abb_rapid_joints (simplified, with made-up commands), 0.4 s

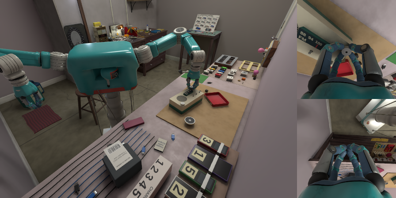R joints 105 90 -83 124 113 -88 -33, 368 -318 177, 0 1 -100, 3 100 1, 5, tips 0 -9 124, 9 0 124, 0 9 123, -9 0 123. L joints 96 133 -104 122 -80 78 -152, 237 568 84, 0 0 -100, -91 -41 0, 20, tips 0 17 124, 17 0 124, 0 -17 124, -17 0 123. Torso joints 338. Base. Camera 984 138 598, -79 13 -60, 18 98 -2
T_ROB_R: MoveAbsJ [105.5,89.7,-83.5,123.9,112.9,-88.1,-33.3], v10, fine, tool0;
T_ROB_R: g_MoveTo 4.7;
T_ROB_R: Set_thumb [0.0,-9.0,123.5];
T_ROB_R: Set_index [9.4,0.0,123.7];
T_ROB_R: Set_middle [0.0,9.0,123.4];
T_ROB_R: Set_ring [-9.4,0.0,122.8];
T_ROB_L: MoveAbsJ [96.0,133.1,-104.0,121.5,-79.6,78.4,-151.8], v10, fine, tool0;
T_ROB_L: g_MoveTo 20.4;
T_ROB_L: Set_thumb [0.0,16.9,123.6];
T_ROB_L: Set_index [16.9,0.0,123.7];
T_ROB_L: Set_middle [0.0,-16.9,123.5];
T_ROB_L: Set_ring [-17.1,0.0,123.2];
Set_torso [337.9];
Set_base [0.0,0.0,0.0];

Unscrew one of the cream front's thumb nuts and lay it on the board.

T_ROB_R: MoveAbsJ [105.4,89.6,-83.6,123.9,112.7,-88.0,-33.3], v10, fine, tool0;
T_ROB_R: g_MoveTo 4.1;
T_ROB_R: Set_thumb [0.0,-8.8,123.4];
T_ROB_R: Set_index [9.8,0.0,123.4];
T_ROB_R: Set_middle [0.0,9.2,122.7];
T_ROB_R: Set_ring [-9.1,0.0,122.6];
T_ROB_L: MoveAbsJ [95.0,133.0,-103.5,121.5,-79.3,77.7,-96.5], v10, fine, tool0;
T_ROB_L: g_MoveTo 3.6;
T_ROB_L: Set_thumb [0.0,6.9,118.1];
T_ROB_L: Set_index [1.8,0.0,115.3];
T_ROB_L: Set_middle [0.0,-2.2,116.1];
T_ROB_L: Set_ring [-3.3,0.0,116.0];
Set_torso [338.8];
Set_base [-0.2,0.0,0.0];
